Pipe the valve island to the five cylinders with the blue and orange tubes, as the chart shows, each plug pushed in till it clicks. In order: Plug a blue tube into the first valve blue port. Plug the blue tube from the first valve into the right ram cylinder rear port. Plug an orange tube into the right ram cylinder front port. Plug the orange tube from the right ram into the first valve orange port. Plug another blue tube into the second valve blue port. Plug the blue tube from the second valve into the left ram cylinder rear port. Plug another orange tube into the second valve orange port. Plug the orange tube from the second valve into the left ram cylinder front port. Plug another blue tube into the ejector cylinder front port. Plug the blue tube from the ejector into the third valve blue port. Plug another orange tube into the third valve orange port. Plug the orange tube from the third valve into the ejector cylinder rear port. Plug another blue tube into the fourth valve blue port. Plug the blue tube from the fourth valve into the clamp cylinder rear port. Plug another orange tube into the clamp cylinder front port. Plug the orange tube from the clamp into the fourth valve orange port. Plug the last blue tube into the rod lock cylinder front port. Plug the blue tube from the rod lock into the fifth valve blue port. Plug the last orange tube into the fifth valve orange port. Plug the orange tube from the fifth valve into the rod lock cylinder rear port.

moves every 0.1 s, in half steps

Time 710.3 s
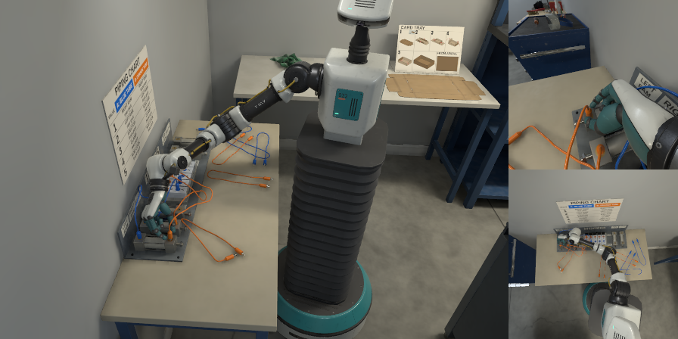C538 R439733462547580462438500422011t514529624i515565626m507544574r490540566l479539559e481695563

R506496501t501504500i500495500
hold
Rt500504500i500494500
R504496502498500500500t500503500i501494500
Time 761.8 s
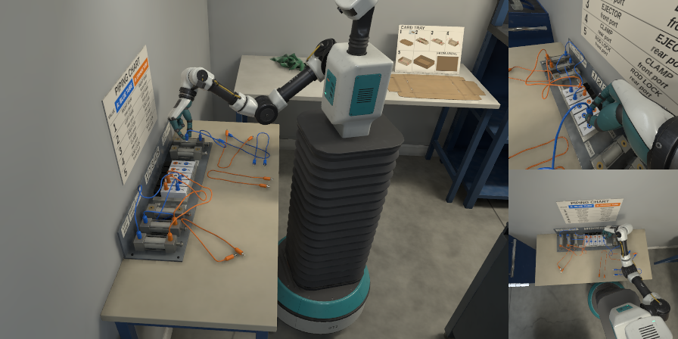C538 R441705559530589466420504441002t515535624i516558625m507545563r490543556l478542551e517695597

R478560430472514479500t502515495i503486495
R476574428478510486500t502517494i503483494
R477580438487508493500t502520493i503481492
R483578460t502522492i503479491
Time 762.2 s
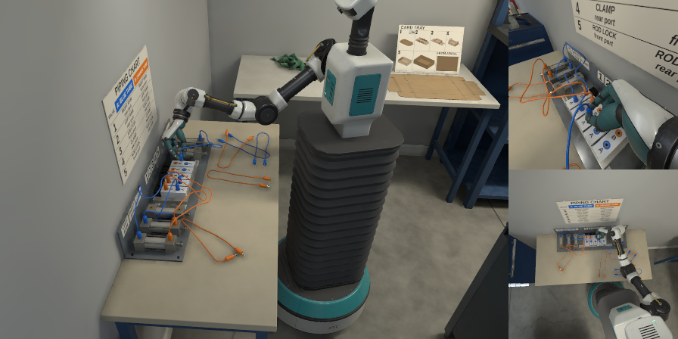C538 R436720546536580452416505445002t515535624i516558625m507545563r490543556l478542551e517694594

R491564477498502502500t503524490i504477489
R497544490i504477490
R502524496
Rt503521492i503480492
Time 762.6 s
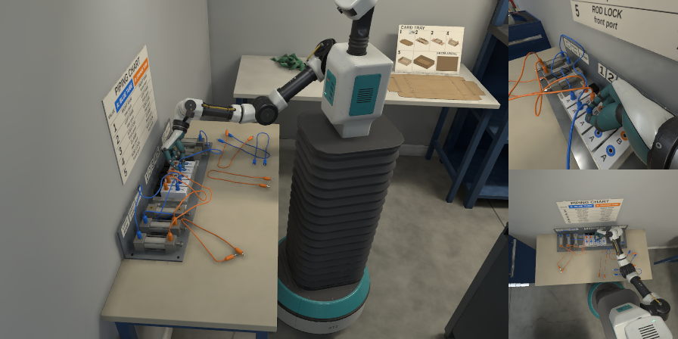C538 R435729544535580452416504446001t515536624i518558626m507545563r490543556l478542551e517694593

Rt502513496i501486495
Rt502510497i497489496
R502496498t505510497i495488495
Rt506511497i500489496
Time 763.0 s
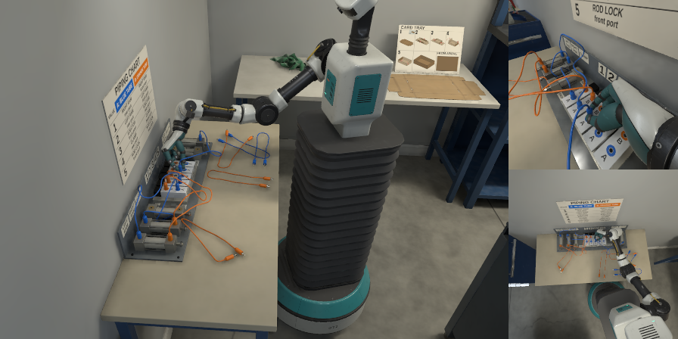C538 R435729544535580452416504446002t515535624i516558625m507545563r490543556l478542551e517694593

hold
hold
hold
Rt501512496
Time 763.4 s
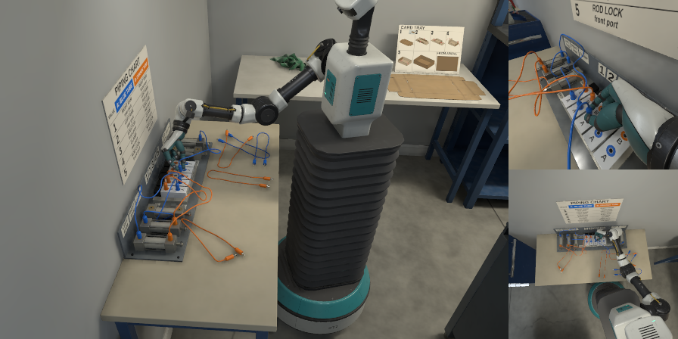C538 R435729544535580452416504446002t517534625i516558625m507545563r490543556l478542551e517694593

hold
hold
hold
hold
R506498499496500502500t500512496
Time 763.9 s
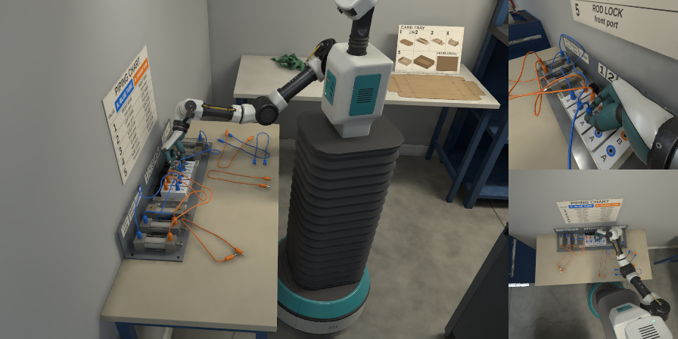C538 R435729544535580452416503446002t517535625i516558625m507545563r490543556l478542551e517694593

R508502499493500507500
R510504499491500509500
R510504499491500509500
hold
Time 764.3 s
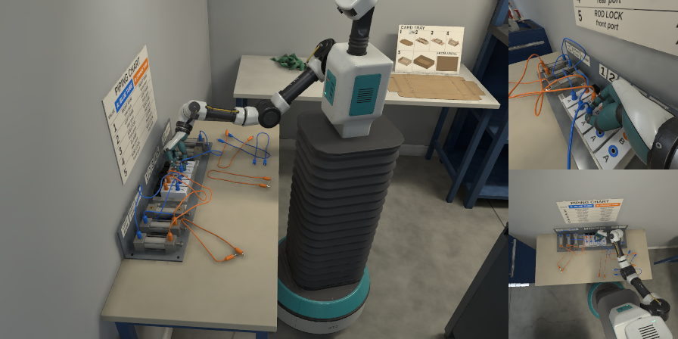C538 R437730544530579447416495446002t516535624i516558625m507545563r490543556l478542551e520698595

hold
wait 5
R504498500
Rt500512496
hold
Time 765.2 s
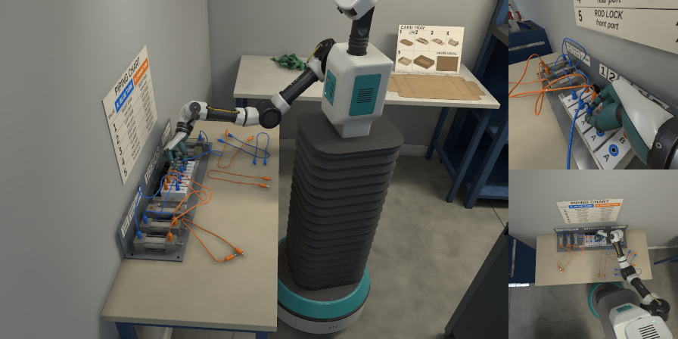C538 R437730544530579447416495446002t516535624i516558625m507545563r490543556l478542551e521699595

hold
hold
hold
hold
R502496498502500496500
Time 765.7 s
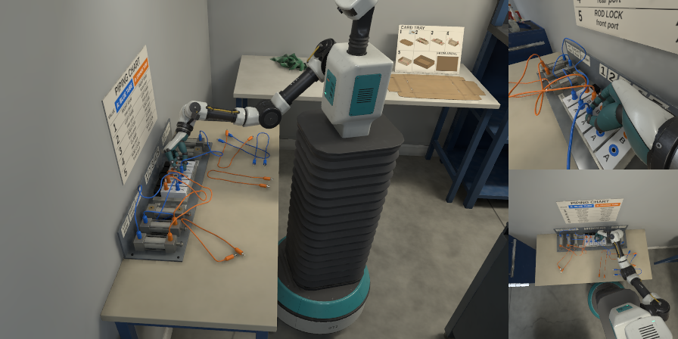C538 R437730544530579447416495446002t515535624i516558625m507545563r490543556l478542551e521699595

R502498498501500494500
R502500498
R502504498
R502506498
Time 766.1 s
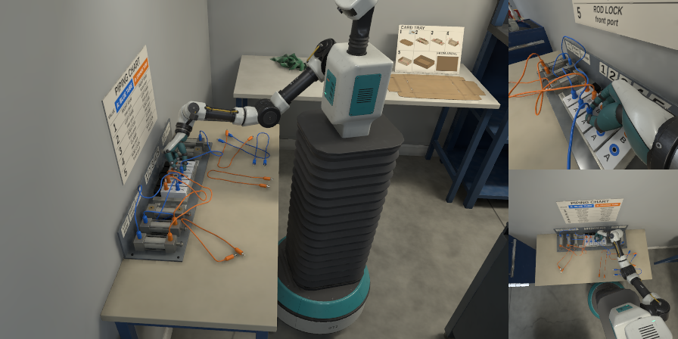C538 R437731544532578447416498446002t515535624i516558625m507545563r490543556l478542551e520698595

R504508498
R504508500
R504508500
R504510500
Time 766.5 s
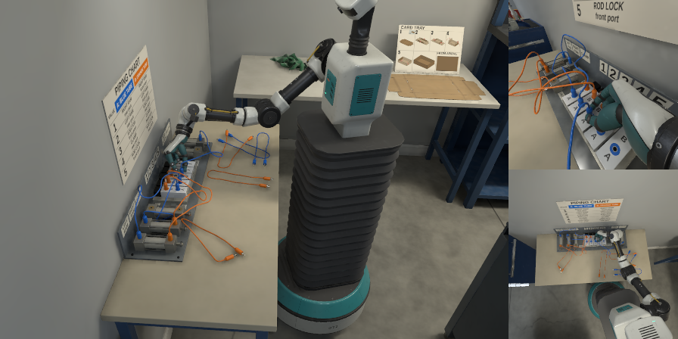C538 R437733544532578447416497446002t515535624i516558625m507545563r490543556l478542551e520698595

R502496498t500514496i502486495
Rt500515495i503485494
hold
hold
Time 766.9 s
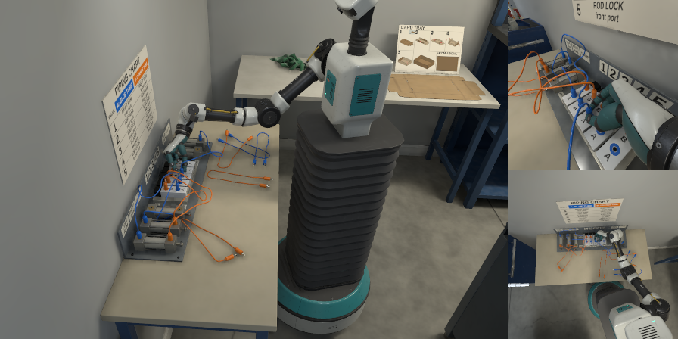C538 R437732544532578447416498446002t515535624i517558625m507545563r490543556l478542551e520698595

Ri502486495
hold
Rt501512496i501489496
hold
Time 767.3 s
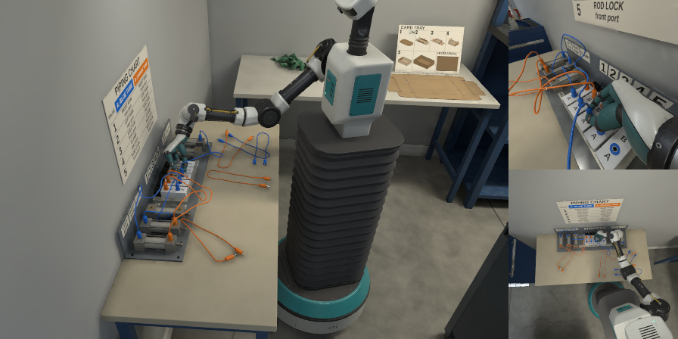C538 R437732544532579447416498446002t515535624i517558625m507545563r490543556l478542551e520698595

Rt501515495i501486495
R504504500t502521492i502480492
R506510501i503480492
R506516501t503522492
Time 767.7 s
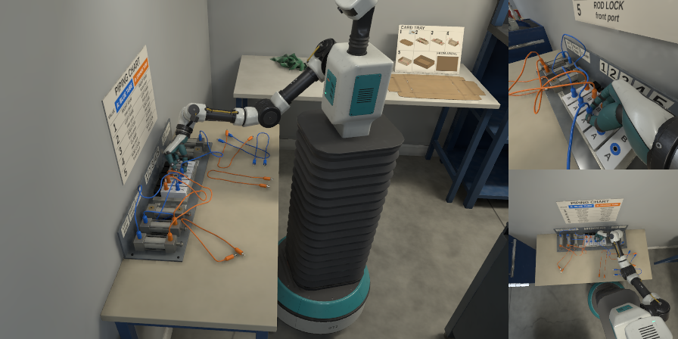C538 R437733544532578447416497446001t515535624i516558625m507545563r490543556l478542551e520698595

R506520501t503526489i505475488
R506522501t504530487i506471486
R508524503t504533483i507467482
Rt504537480i508464479
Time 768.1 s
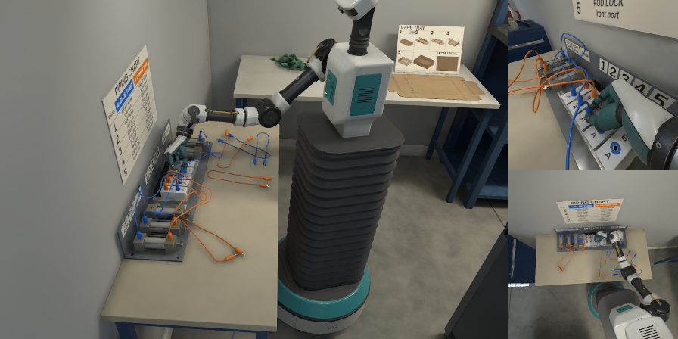C538 R437734544531578446416496446000t517536624i516558625m507545563r490543556l478542551e520698596

Rt504540477i509461475
R508520501i509460474
Ri509460475
hold
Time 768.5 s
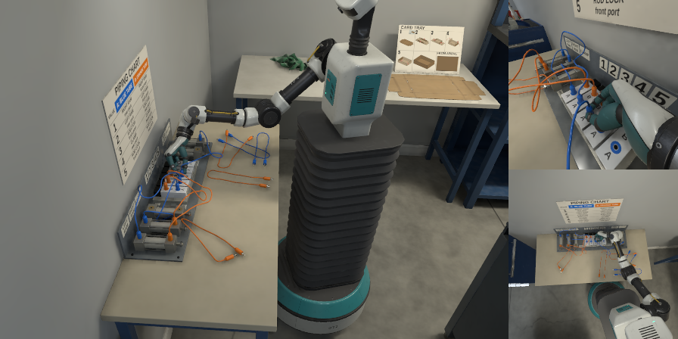C538 R437735544531578446416496446000t517538624i516559625m507545563r490543556l478542551e520698596

hold
R506502499502500500500
R504492498500500500500t502530485i507467482
R502492498t501511496i502488496
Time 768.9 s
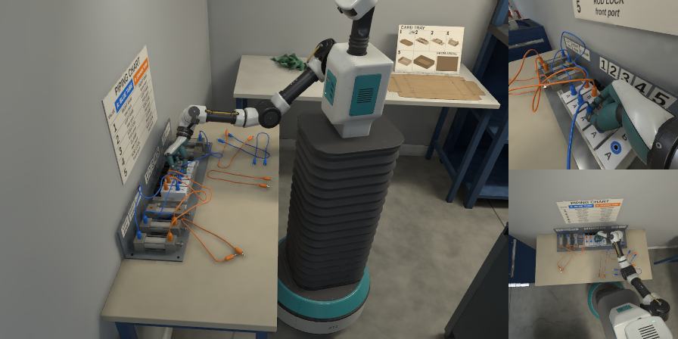C538 R437735544531578446416496446000t516537624i516559625m507545563r490543556l478542551e520699596

Rt501499500i500501500
R504492500t501498500i500504500
Rt501496500i500505500
Rt500494500i499505500m500499505r500498504l500498504
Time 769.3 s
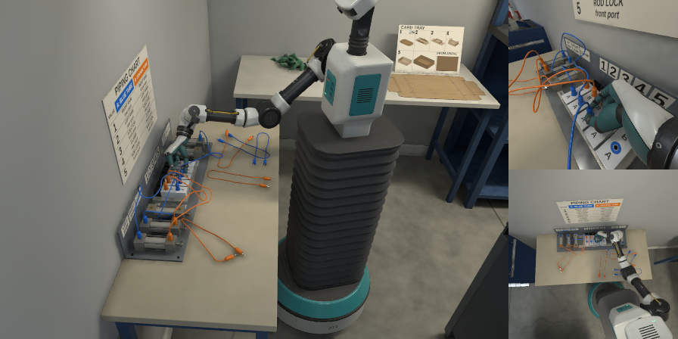C538 R437734544531578446416496446007t516533624i516563625m507545563r490543556l478542551e521699596

Ri499503500m500499504r500499504l500499503
Rt499497500i499500500m500499507r500498507l501498505
Ri500499500l501500503
Rm500501504r500500503l500500503
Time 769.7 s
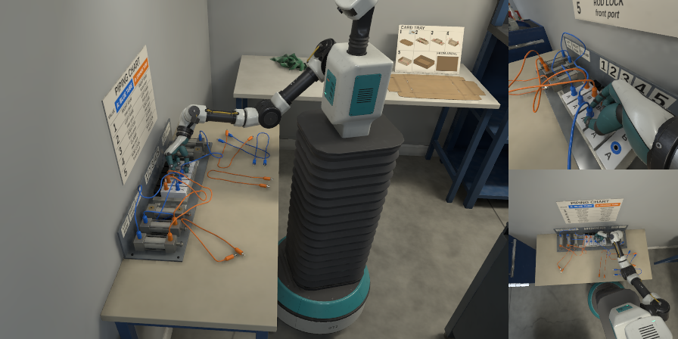C538 R437734544531578446416496446011t516529624i515565626m507543570r490540563l478540556e521699596

Rm500500502r500500502l500500502
Rm500500502r500500502
Rm500500502r500500502l500500501
Rm499500502l501500501
R500490504t500498501i500502500r500500501
R495476513m500500501
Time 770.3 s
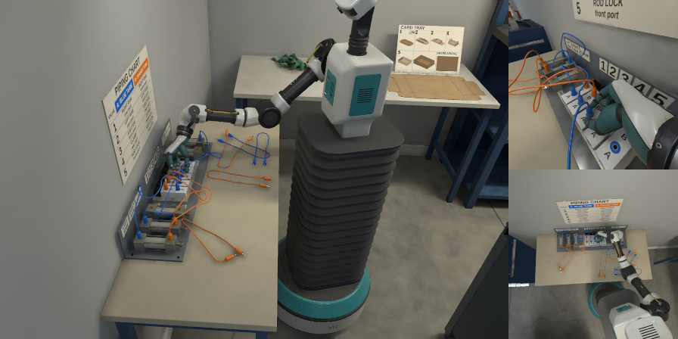C538 R437734545532578446416497446012t515528625i515566626m506543574r490540566l479540559e520699596

R491450531i500501500l500499501
R490422553
R503410578502502502500
R523416600507506505500
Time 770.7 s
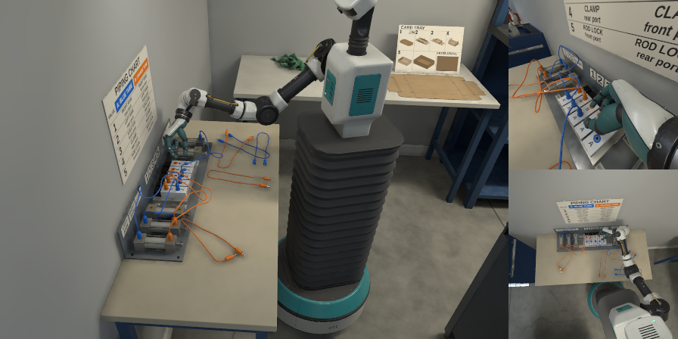C538 R435719557530579447415496447013t515527625i515567626m506543574r490540566l479539560e519698602

R544432610515510508500
R557446610523518511500
R562456610530524513500
R569472615534526512500
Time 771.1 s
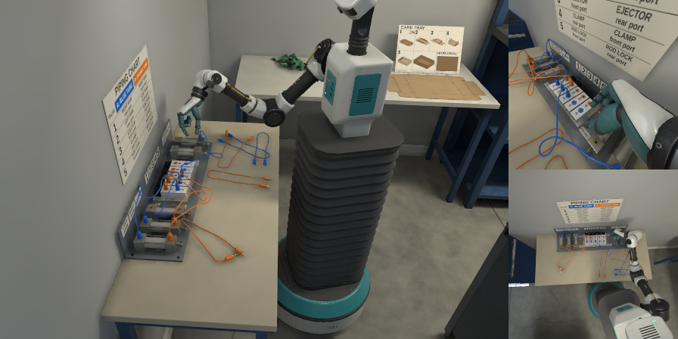C538 R446710580516589457409496458013t515527625i515567626m506543574r490540566l478539560e527708614

R570482621536528512500
R563490614529522509500
R553494599521516506500
R538498568
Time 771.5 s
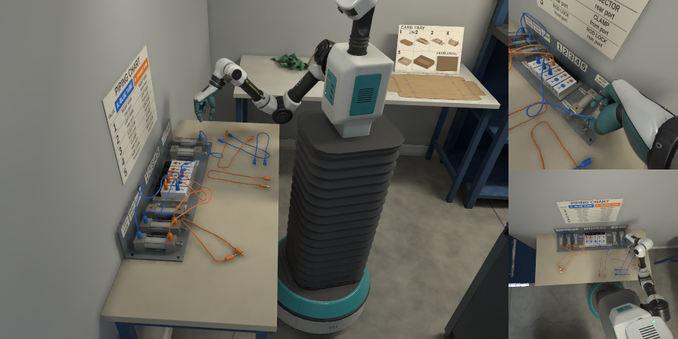C538 R457708602505596472404496471013t515527625i515567626m506543574r490540566l478539560e537713630

R525500542506502499500
R512498519502500500500
hold
hold
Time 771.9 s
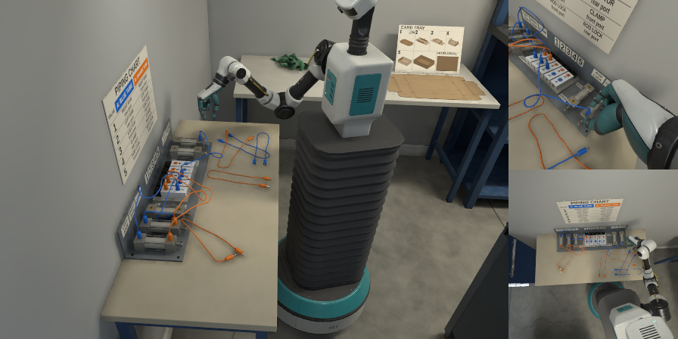C538 R459708606505596473404497471013t515527625i515567626m506543574r490540566l478539560e541713639

hold
hold
hold
hold
B500507500
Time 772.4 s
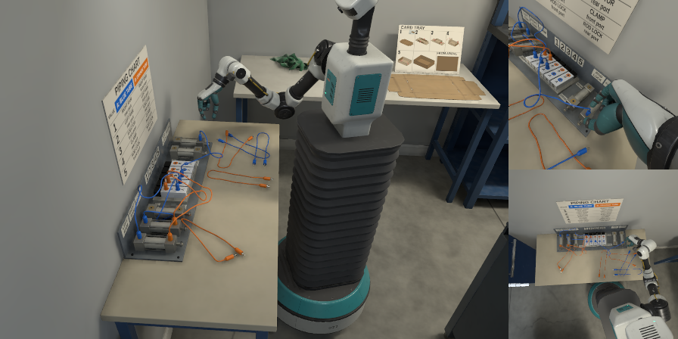C538 R459709606505596473404497471013t515527625i515567626m506543574r490540566l478539560e541713639

B500518500
B500531500
B501543499
B501553499
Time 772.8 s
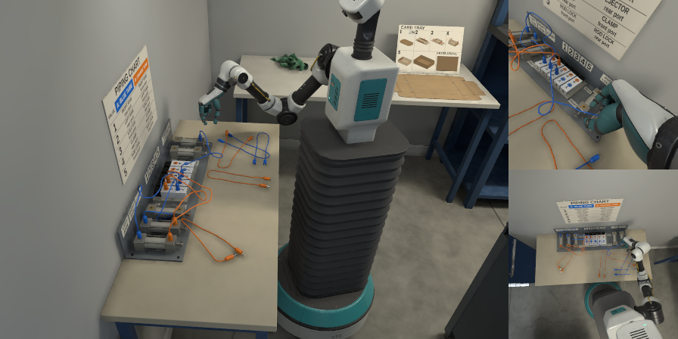C538 R462708592505596473404497472013t515527625i515567626m506543574r490540566l478539560e543713626

B501558499
B501561500
B501562500
B501559499
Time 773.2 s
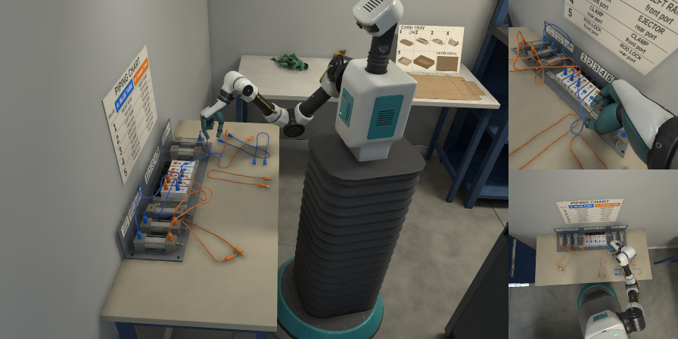C538 R467708566505596474404497472013t515527625i515567626m506543574r490540566l478539560e548713602

B501553499
B500546499
B500535500
B500522500
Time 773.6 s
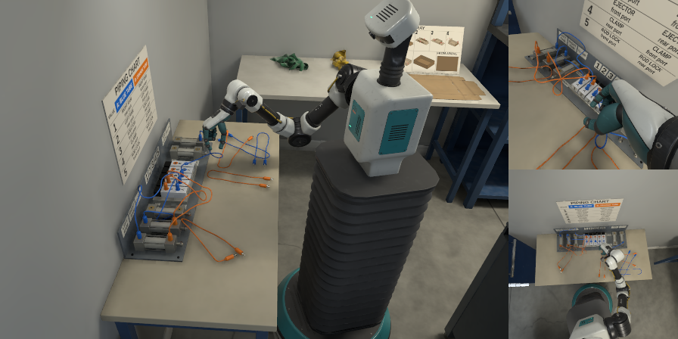C538 R471708548505596474404497472013t515527625i515567626m506543574r490540566l478539560e552713584

hold
hold
hold
hold
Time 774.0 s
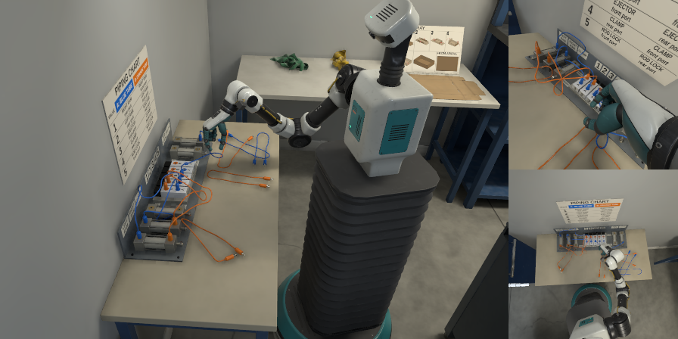C538 R470709549505596473404497472013t515527625i515567626m506543574r490540566l478539560e553713582

hold
hold
hold
hold
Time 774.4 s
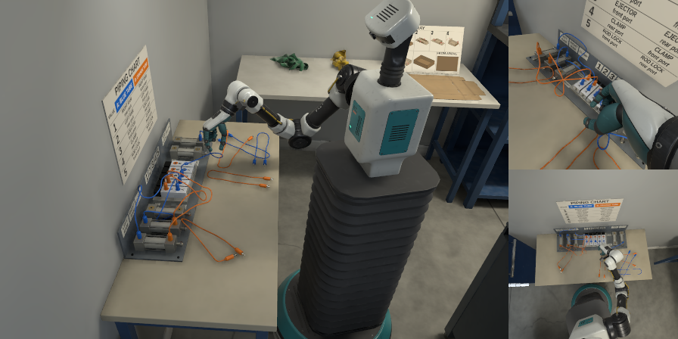C538 R471708548505596473404497472013t515527625i515567626m506543574r490540566l478539560e552713581

hold
hold
hold
R504496498506504501500
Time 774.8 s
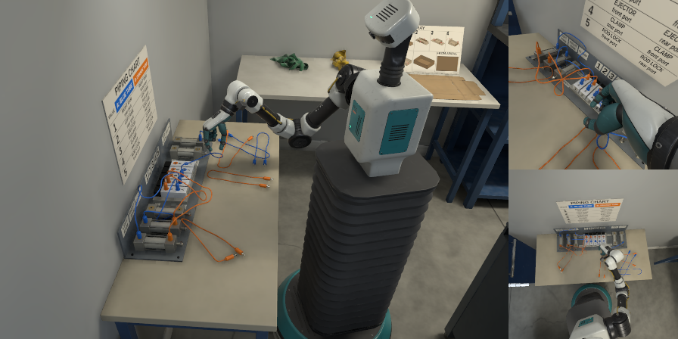C538 R471709549505596474404497472013t515527625i515567626m506543574r490540566l478539560e553713581

R504498502512508503500
R510504515525518505500
R518512534537528506500
R531522561547536507500
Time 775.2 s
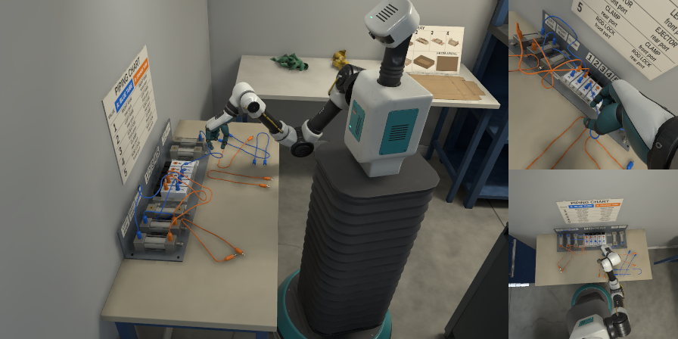C538 R472710554499600491401497485013t515527625i515567626m506543574r490540566l479539560e554716571

R540530584555540504500
R546538604558542500500
R547542614558540496500
R545546618553538492500
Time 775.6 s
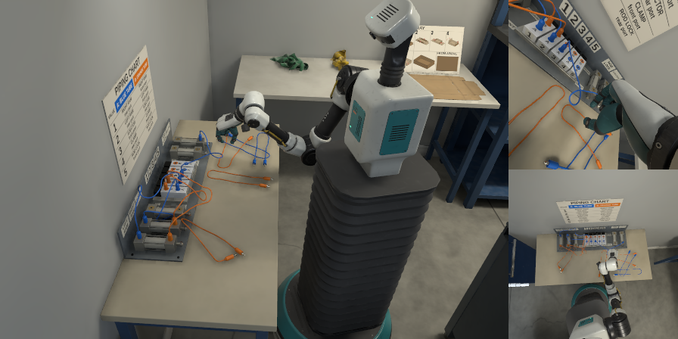C538 R481718576502596528401498512013t515527625i515567626m506543574r490540566l479539560e563721564

R543546618551536488500
R543544618549536487500
R543546618551538484500
R541548618550538480500
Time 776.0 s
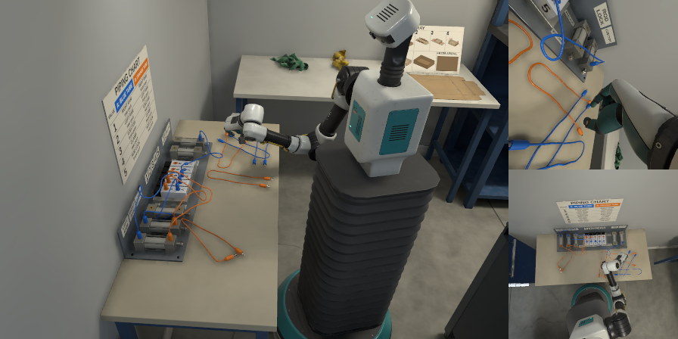C538 R490727601521581555407500537013t515527625i515567626m506543574r490540566l479539560e571722574

R539550612550538476500
R535552597542532479500
R530552575530524483500
R524542550517514490500
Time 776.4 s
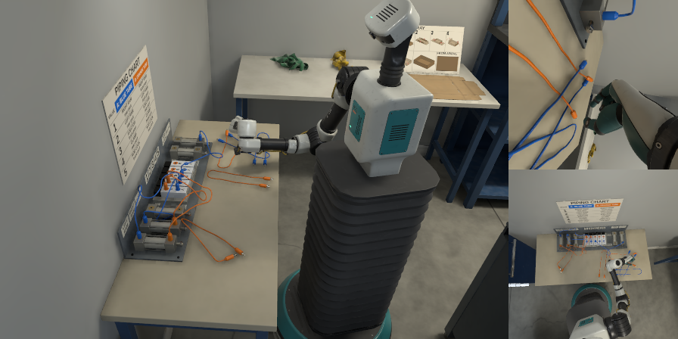C538 R497737619543561566416500554013t515527625i515567626m506543574r490540566l479539560e574721581

R515528528
R507514509
hold
R502498498
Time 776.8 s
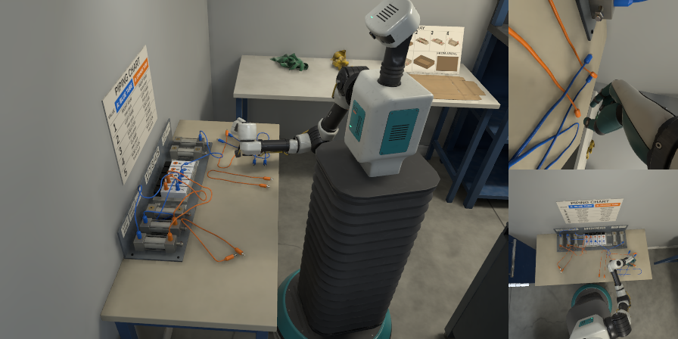C538 R498740621544560566417500555013t515527625i515567626m506543574r490540566l479539560e575721583

hold
hold
R505506508
R512516517
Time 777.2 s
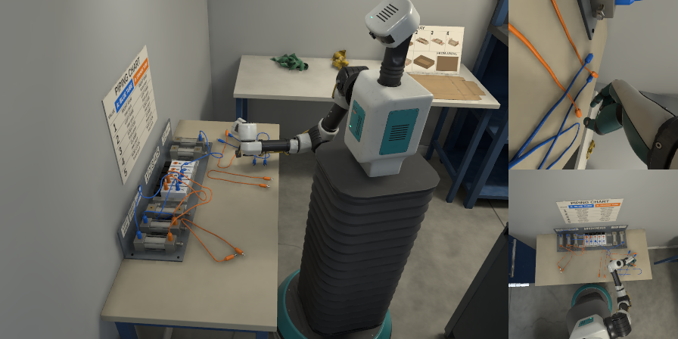C538 R499741622544560566417500555013t515527625i515567626m506543574r490540566l479539560e576721583

R516524520
R516524518
R511524511
R507520505
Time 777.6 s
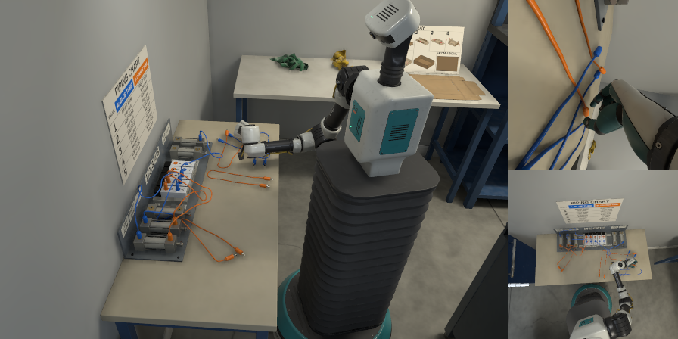C538 R502747626544560566417500555013t515527625i515567626m506543574r490540566l479539560e579720586

R502514500
R500510498
R500506498
hold
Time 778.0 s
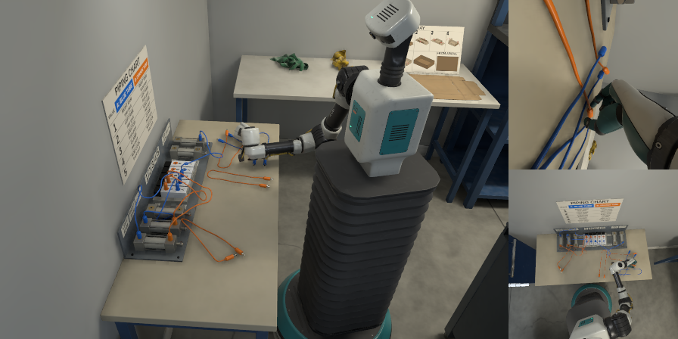C538 R502749626544560567417500555014t514527625i515566626m506543574r490540566l479539560e580721586

hold
R500498498t501500499
R500496498t501507499i500495500
Rt501506500
R502496498i500494500
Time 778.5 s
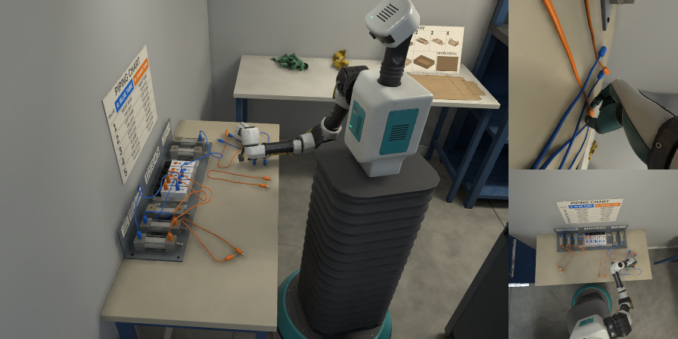C538 R502749626544560566417500555007t515532624i515563626m507543574r490540566l479539560e580721586

Rt500504500i501494500
Rt500505500i501494500
Rt500505500i501495500
Rt501508497i502490496m500500499r500500499l500500499
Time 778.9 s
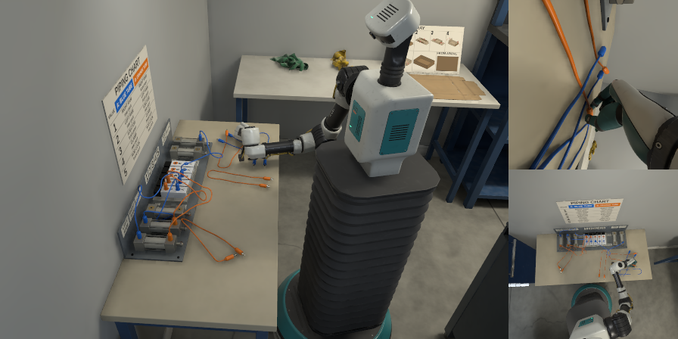C538 R502748626544560566417500555003t515534625i516559627m506543574r490540566l478539560e580721586

Rt502517493i503481492m500500497r500500497l501500498
Rl501501497
Rt501511496i502490496m500500497r500500497
Rt501510497m500500497r500500497l501500497
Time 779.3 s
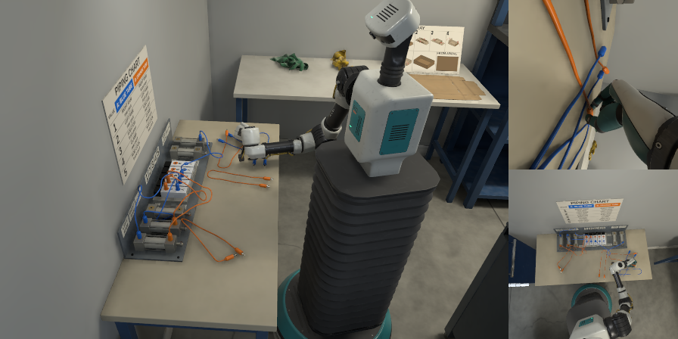C538 R502749626544560566417500555002t515534624i516558625m507544571r490540563l479540556e580721586

Rm500500497r500500497l500500498
Rm500500497r500500497l500500498
Rm500500497r500501497l500501498
hold
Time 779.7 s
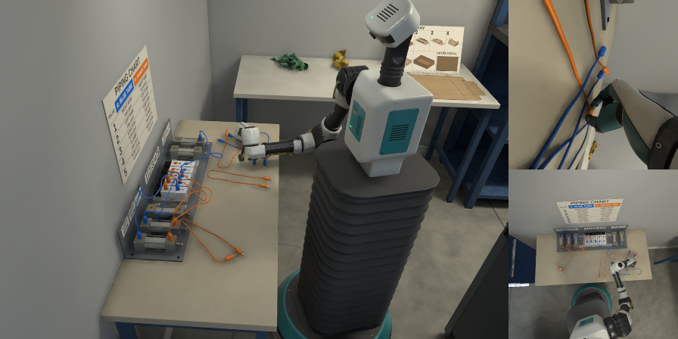C538 R502749626544560566417500555002t515534624i516558625m507544567r490541559l479540553e580721586

Rm500500497r500501497l500501498
R498498498
hold
Rt502511497m500501498r500501499l500501499
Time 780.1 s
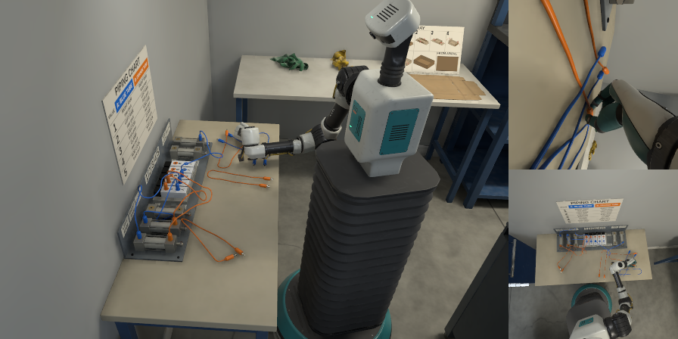C538 R502749626544560566417500555002t515534624i516558625m507544564r490541557l478541552e580721586

hold
hold
hold
hold
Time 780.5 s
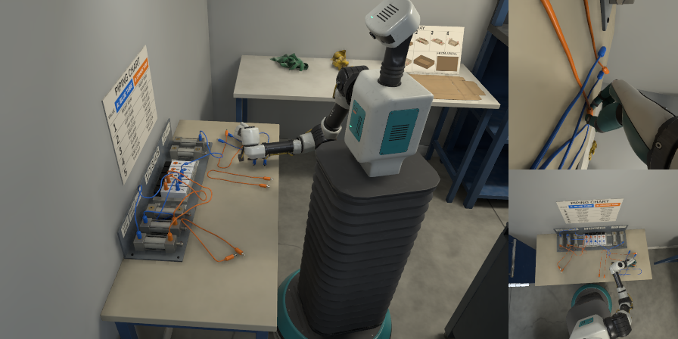C538 R502749626544560566417500555003t515534624i516558625m507545563r490542556l478542551e579721586

hold
R498486498
R494470499
R486442500
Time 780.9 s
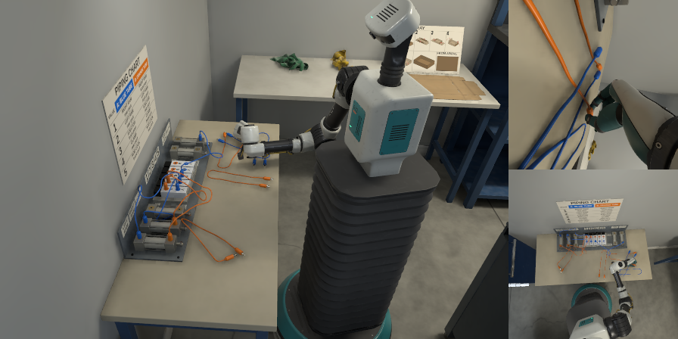C538 R501745626544560566417500555003t515534624i516558625m507545563r490542556l478542551e579720586

R480422498
R464410498
R450408500
R436410501
